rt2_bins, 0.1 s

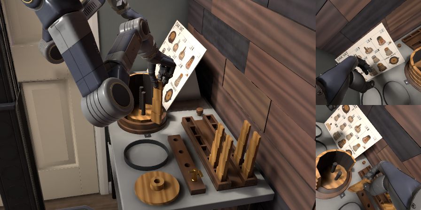R 397 -33 202, 0 0 -100, 89 46 0, 4, tips 15 35 125, 25 53 126, 6 56 125, -10 43 56, -22 42 51. L 379 271 251, 0 0 -100, -100 -9 0, 24, tips 15 -27 125, 24 -66 126, 6 -66 125, -10 -40 66, -22 -39 60. Base. Camera 149 -1027 703, 21 84 -50, 97 -23 3

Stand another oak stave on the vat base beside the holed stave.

0 114 137 127 129 126 136 255 128 128 128 128 128 128 128 128 128 128 128 128 128 128 128 128 128 128 128 128 128 190 128 128 128 128 128 128 128 128 128 128 128 128 128 128 128 128 128 128
